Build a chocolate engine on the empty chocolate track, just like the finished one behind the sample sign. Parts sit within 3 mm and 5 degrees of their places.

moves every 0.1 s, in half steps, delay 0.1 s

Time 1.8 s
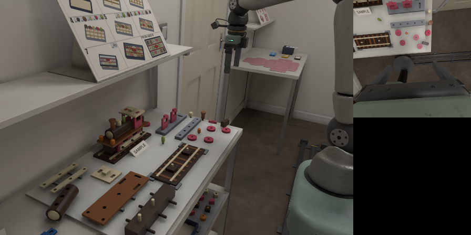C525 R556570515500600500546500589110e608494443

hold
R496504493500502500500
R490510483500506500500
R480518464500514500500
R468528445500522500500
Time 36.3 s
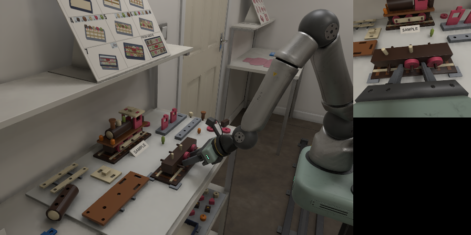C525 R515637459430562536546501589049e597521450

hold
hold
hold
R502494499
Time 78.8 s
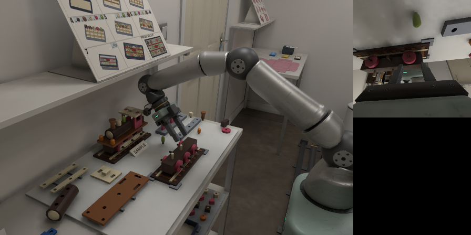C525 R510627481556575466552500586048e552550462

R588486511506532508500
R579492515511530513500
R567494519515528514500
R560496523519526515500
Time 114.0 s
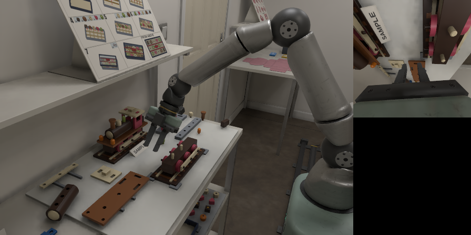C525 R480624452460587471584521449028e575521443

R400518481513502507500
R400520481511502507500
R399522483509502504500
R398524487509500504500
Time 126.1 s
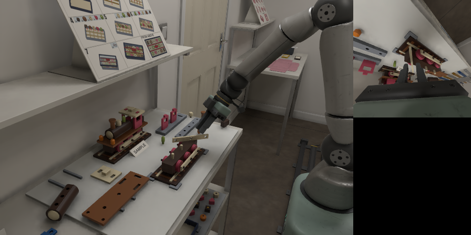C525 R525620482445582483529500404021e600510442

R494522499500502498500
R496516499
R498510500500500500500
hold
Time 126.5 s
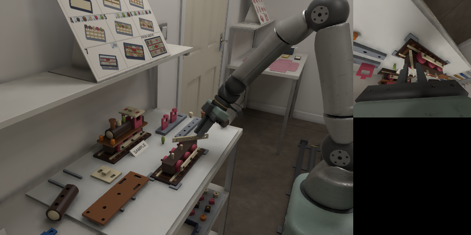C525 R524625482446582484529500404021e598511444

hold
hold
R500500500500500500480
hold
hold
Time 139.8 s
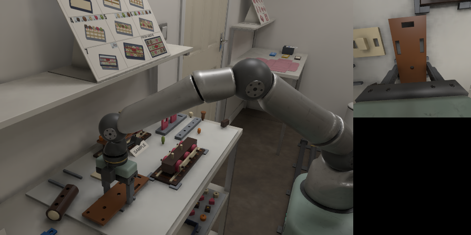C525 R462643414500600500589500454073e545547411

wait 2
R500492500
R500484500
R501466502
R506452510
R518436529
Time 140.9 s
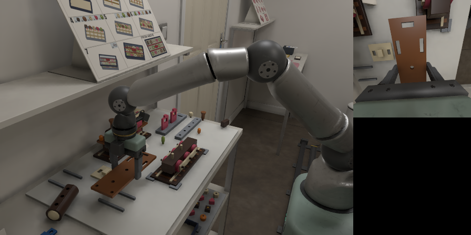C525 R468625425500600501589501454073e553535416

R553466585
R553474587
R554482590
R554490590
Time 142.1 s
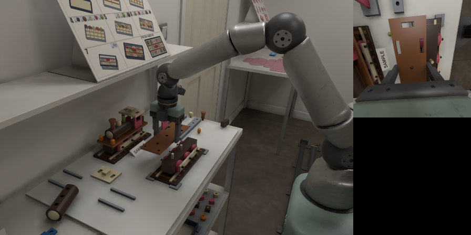C525 R495622469500600500589500454073e568523433

hold
hold
hold
hold
R507498496
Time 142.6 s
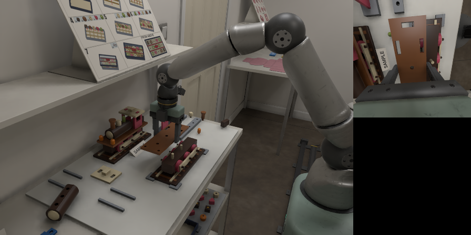C525 R495623469500600500589500454073e568523433

R515498491
R526500486
R535502482
R545500476498500500500
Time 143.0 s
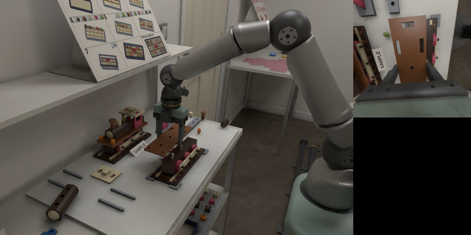C525 R500623467500600500589500454073e570521432

R547500475
R533506481
R517510490
R507512498
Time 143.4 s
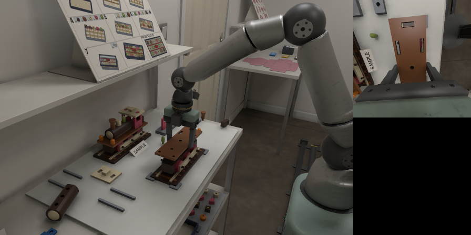C525 R508624462500600500589500454073e577517430

R502510500
R500514500
R500520500
R500520500
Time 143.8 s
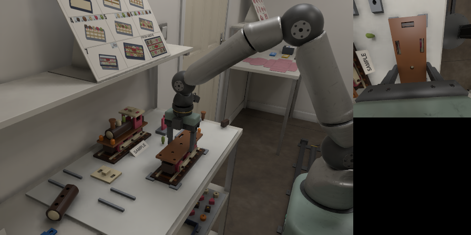C525 R508627462500600500589499454073e576517430

R500514500
R500508500
R500504500
hold
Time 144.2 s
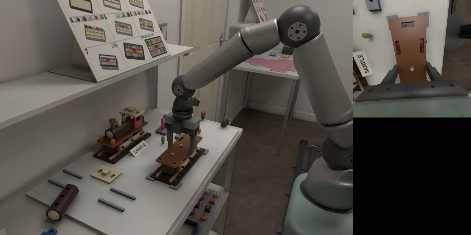C525 R508630462500600500589499454073e574518430

hold
hold
R500500500500500502510
hold
R500500500500500500500
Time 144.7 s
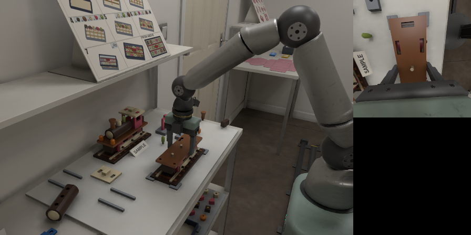C525 R508630462500600500589500454083e574518430

hold
hold
hold
R500494500
R500486500
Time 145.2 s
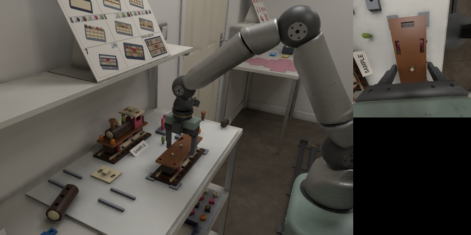C525 R508630462500600500589500454083e574518430

R500474500
R502464507500498500500
R514462536500488500500
R525468566500480500460
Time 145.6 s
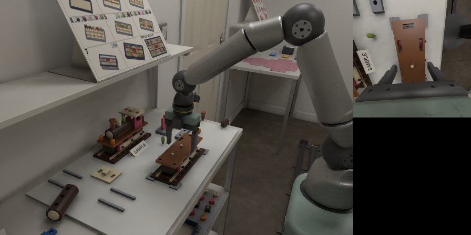C525 R509625463500600500589500454083e577517430

R533482584500478500460
R535498593500478500464
R534510595500478500500
R535514593500480500500
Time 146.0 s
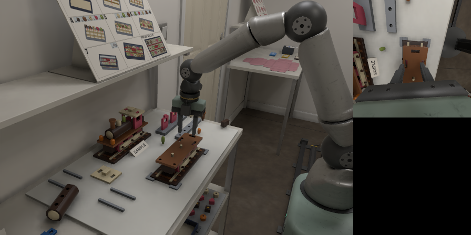C525 R515621480500600500595500469029e580516437

R535518591500480500500
R535524591500480498500
R533528591502480500500
R532532588502480500500
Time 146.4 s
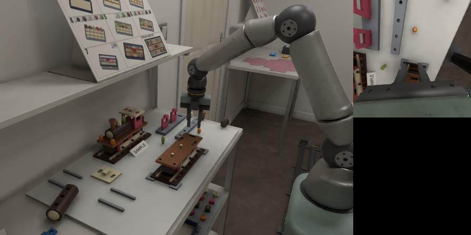C525 R523625500500600499599500485029e578519447

R530534579500482500500
R524534563500482500500
R516528543502486500500
R510522525502490500500
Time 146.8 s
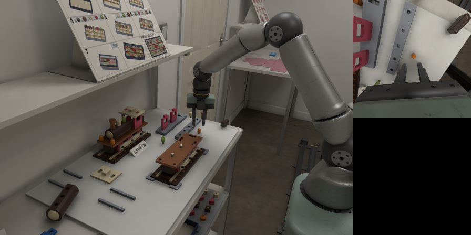C525 R529632518500600499600500499029e576525458

R503512511500494500500
hold
R500498500
hold
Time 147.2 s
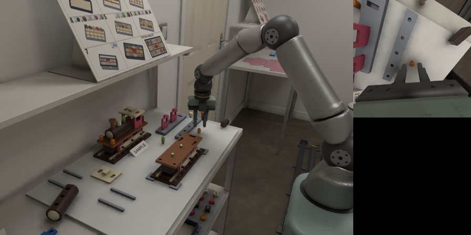C525 R530635521500600500600500504029e576527461

hold
hold
hold
R499510498
R499522498
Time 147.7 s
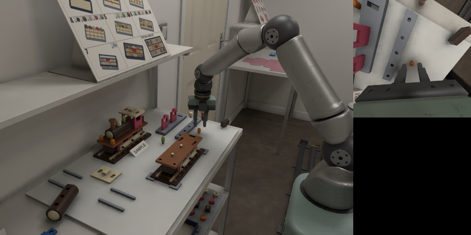C525 R530635521500600500600500504029e576526461

R499528498
R500526500
R500520500
R500512500
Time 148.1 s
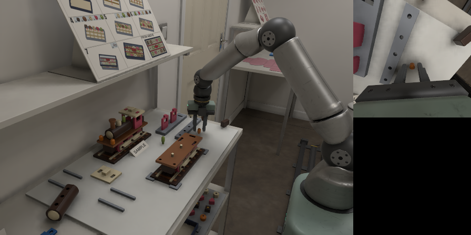C525 R530641521500600500600500504029e574528462

hold
hold
R500500500500500500480
hold
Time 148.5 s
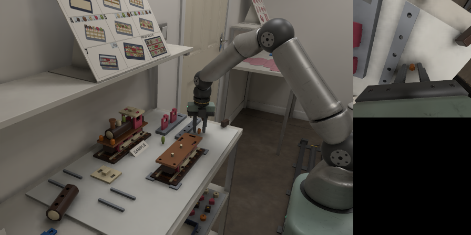C525 R530641521500600500600500504029e574529462

hold
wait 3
R500494500
R500484500
R500470498
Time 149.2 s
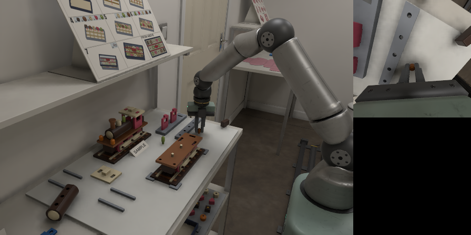C525 R530641521500600500600500504014e574529462

R498456493500498500500
R485444469500490500500
R472438446500484500500
R462446427500484500500
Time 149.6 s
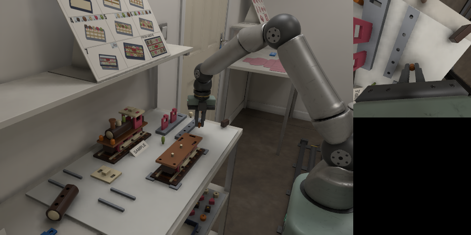C525 R529632518500600500600500507014e577525458

R458458418500484500500
R456466413500484498500
R454472410500484498500
R453478408500486500500
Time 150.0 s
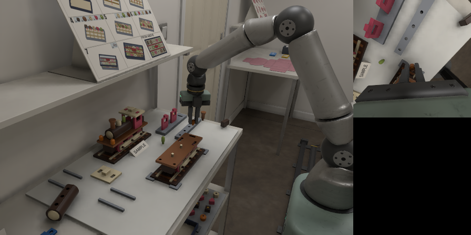C525 R520622500500600500598500520014e579519448

R455482408498486500500
R453484408498486500500
R453488408500486500500
R453494408500486500500
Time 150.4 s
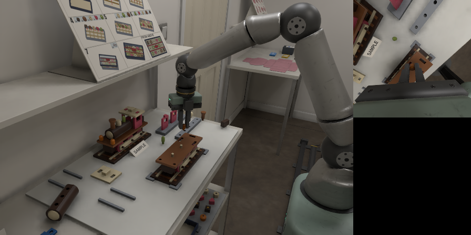C525 R511618483500600500596500529014e579517440

R453498408500484500500
R453506408500484500500
R455510408500484502500
R458520420500484502500
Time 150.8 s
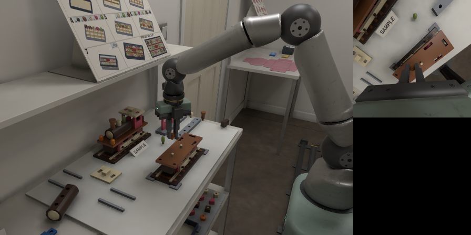C525 R501617462501600501592499540014e576518434

R465526432498484500500
R477526453498486500500
R488522474500490502500
R494512490
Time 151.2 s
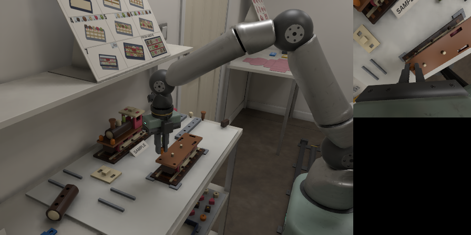C525 R492622445501600500586500552014e570521430

R499504498500498500500
hold
hold
R500500502
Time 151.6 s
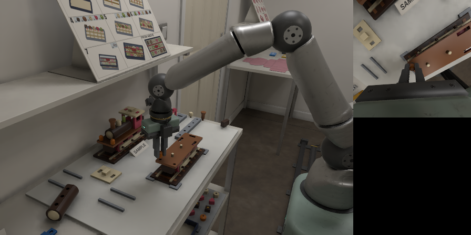C525 R491623443500600500584500554014e570521430

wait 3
R500502500
R500504500
R500508502
R500510502
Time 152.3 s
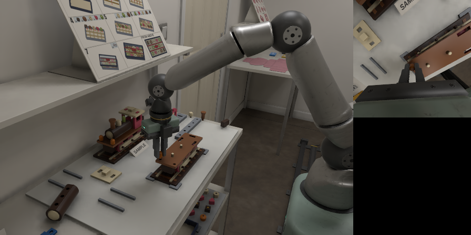C525 R491624444500600500584500554014e569522430

R502512500
R500512500
R500508500
R500506500
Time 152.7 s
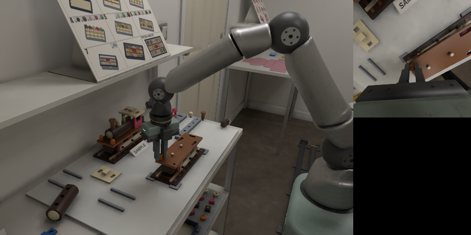C525 R491627444500600500584500554014e568522430

R500502500
hold
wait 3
R500502500500500500510
hold
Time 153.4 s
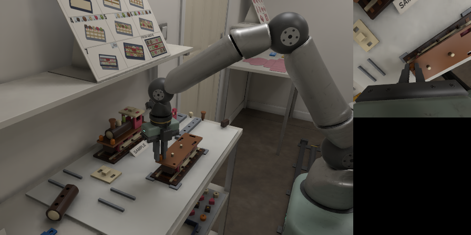C525 R491627444500600500584500554014e568522430

hold
hold
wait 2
R500492500
R500484500
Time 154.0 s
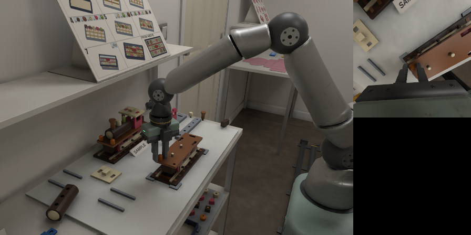C525 R491627444500600500584500554024e568523430

R500472500
R499460504
R503444523504492501500
R503434548509486504500
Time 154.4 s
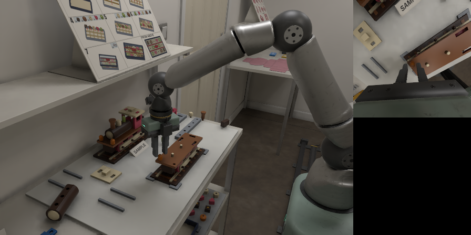C525 R491621444500600500584500554024e570521430

R505442573510482509500
R509458591510480509505
R510472601510482509500
R508482603508484508500
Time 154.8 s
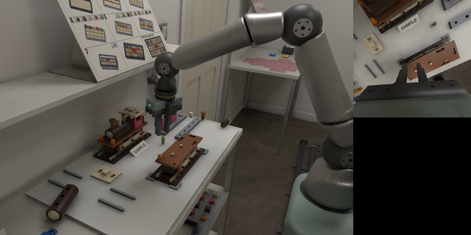C525 R492609459494600507577500564029e577517433

R509490605509484506500
R509494607509486506500
R509498607508486508500
R509502605506486508500
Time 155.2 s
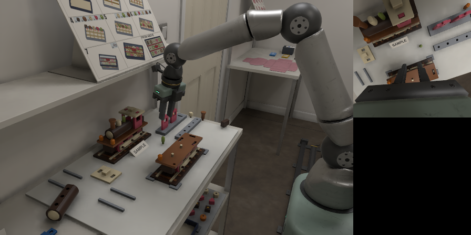C525 R494606482488598512568500573029e579517440

R509506605506486508500
R510508603506486508500
R510512603506488508500
R508514603506488510500
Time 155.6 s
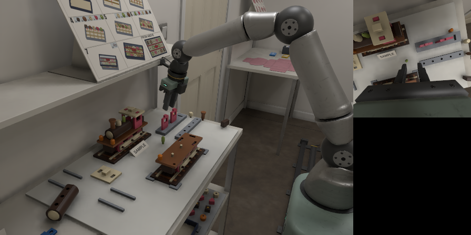C525 R496607503481597515561500579029e579520449

R508518603506486510500
R510520603506486508500
R508526601506486508500
R509530599506486510500
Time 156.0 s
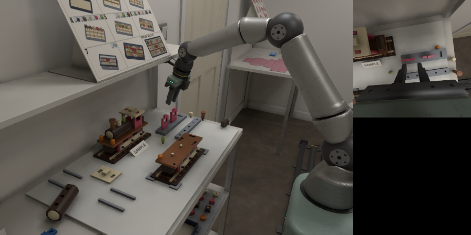C525 R498610525474595516553500585029e578526462

R509536597505484512500
R506542592505482512500
R505548580505482512500
R504550561505484512500
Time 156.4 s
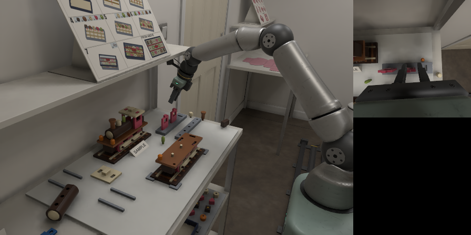C525 R500619550464592516540500591029e580536478

R501542537503488511500
R500530516502492507500
R501514506501496504500
hold
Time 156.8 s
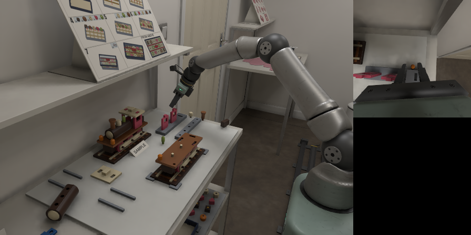C525 R500628559456589515531500595029e582543487

R500502500
hold
hold
hold
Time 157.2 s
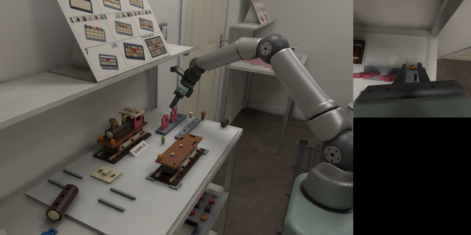C525 R500628559455588514531500595029e583544488

hold
R498510500
R498522501
R496536501
R496542501
